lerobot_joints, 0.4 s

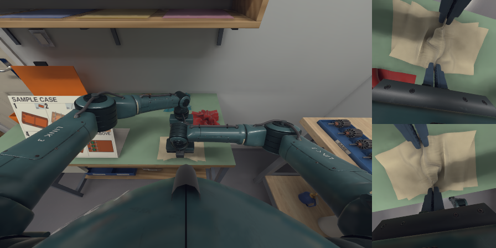R joints 62 12 -92 96 51 -85 87, 401 23 42, 18 0 -98, -2 -100 0, 3. L joints 77 4 -104 55 94 -76 -130, 510 22 45, -14 1 -99, 1 100 1, 5. Torso joints 469. Base. Head 0 48. Camera 108 0 575, 67 0 -74, 0 -100 0
{"right_j1.pos": 62.0, "right_j2.pos": 11.8, "right_j3.pos": -91.7, "right_j4.pos": 95.7, "right_j5.pos": 51.3, "right_j6.pos": -84.9, "right_j7.pos": 87.2, "right_grip.pos": 2, "left_j1.pos": 77.1, "left_j2.pos": 4.4, "left_j3.pos": -103.6, "left_j4.pos": 55.0, "left_j5.pos": 93.9, "left_j6.pos": -76.3, "left_j7.pos": -129.8, "left_grip.pos": 5, "t1.pos": 469.0, "forward.pos": 0.0, "left.pos": 0.0, "turn_left.pos": 0.0, "pan.pos": 0.0, "tilt.pos": 48.0}

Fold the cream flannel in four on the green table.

{"right_j1.pos": 60.6, "right_j2.pos": 11.3, "right_j3.pos": -92.6, "right_j4.pos": 94.1, "right_j5.pos": 49.9, "right_j6.pos": -83.5, "right_j7.pos": 87.0, "right_grip.pos": 1, "left_j1.pos": 77.1, "left_j2.pos": 4.4, "left_j3.pos": -103.6, "left_j4.pos": 55.0, "left_j5.pos": 93.9, "left_j6.pos": -76.3, "left_j7.pos": -129.8, "left_grip.pos": 6, "t1.pos": 469.0, "forward.pos": 0.0, "left.pos": 0.2, "turn_left.pos": 0.0, "pan.pos": 0.1, "tilt.pos": 48.0}
